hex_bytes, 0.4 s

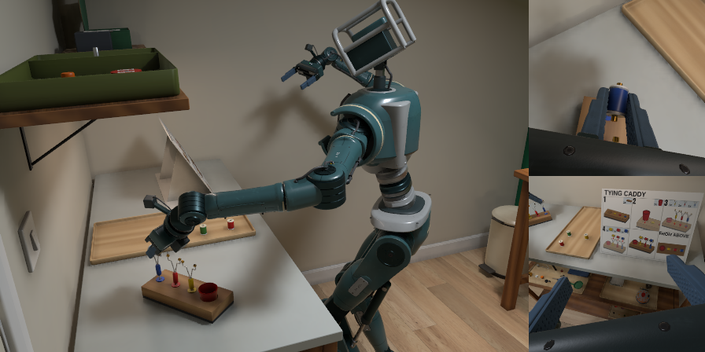R 107 301 1843, -76 42 -50, -61 -16 78, 110. L -294 562 976, -57 71 40, 54 -4 84, 20. Base. Camera 1536, -1 36 93, 100 4 0

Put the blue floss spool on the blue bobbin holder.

8008008008008008000007D582882F87D8137F9FFF800800800
